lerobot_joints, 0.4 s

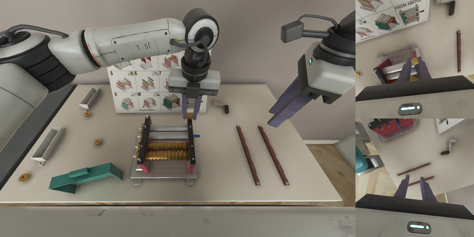R joints 127 63 -108 122 111 -94 -5, 360 -270 218, 0 0 -100, 88 -48 0, 37. L joints 92 5 -85 86 -88 95 -106, 424 -43 141, -1 0 -100, -12 -99 1, 24. Torso joints 383. Base. Head 0 53. Camera 144 0 494, 60 0 -80, 0 -100 0
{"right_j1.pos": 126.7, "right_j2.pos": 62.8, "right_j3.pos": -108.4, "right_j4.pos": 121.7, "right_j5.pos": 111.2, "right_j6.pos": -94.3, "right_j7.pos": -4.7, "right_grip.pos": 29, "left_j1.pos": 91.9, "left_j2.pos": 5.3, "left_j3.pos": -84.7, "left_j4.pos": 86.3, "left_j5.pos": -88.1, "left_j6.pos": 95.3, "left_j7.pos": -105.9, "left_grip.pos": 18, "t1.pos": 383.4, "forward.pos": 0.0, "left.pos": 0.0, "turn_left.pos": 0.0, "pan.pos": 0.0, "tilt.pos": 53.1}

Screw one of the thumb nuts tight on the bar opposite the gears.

{"right_j1.pos": 126.7, "right_j2.pos": 62.8, "right_j3.pos": -108.4, "right_j4.pos": 121.6, "right_j5.pos": 111.2, "right_j6.pos": -94.3, "right_j7.pos": -4.7, "right_grip.pos": 29, "left_j1.pos": 91.8, "left_j2.pos": 5.2, "left_j3.pos": -84.5, "left_j4.pos": 86.2, "left_j5.pos": -88.3, "left_j6.pos": 95.6, "left_j7.pos": -132.2, "left_grip.pos": 0, "t1.pos": 383.4, "forward.pos": -0.1, "left.pos": 0.0, "turn_left.pos": 0.0, "pan.pos": -0.1, "tilt.pos": 53.1}
